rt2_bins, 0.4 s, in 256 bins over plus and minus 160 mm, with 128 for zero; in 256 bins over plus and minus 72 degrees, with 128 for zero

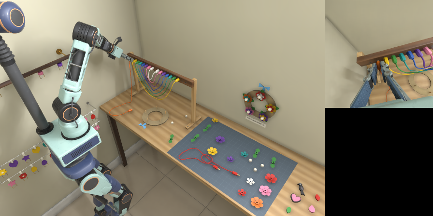R 606 259 352, 70 3 -71, 3 -100 -1, 14. Base. Camera -209 -976 1123, 50 58 -65, 71 -70 -7

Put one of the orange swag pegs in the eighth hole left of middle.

0 140 128 129 128 128 128 254 128 128 128
